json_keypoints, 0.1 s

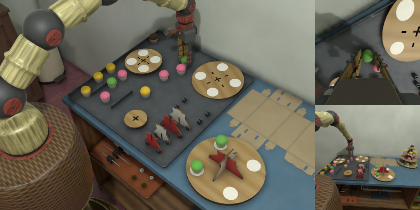R 791 -44 839, 0 0 -100, -38 -92 0, 39. Base. Camera -144 -846 1899, 45 50 -74, 68 -73 -7
{"arm": {"points": [791.2, -44.1, 958.5, 802.6, -17.0, 838.5, 780.2, -71.4, 838.5]}, "base": [0.0, 0.0, 0.000]}

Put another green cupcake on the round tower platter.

{"arm": {"points": [790.7, -44.4, 961.6, 802.2, -17.3, 841.7, 780.0, -71.3, 841.6]}, "base": [0.1, 0.0, 0.000]}
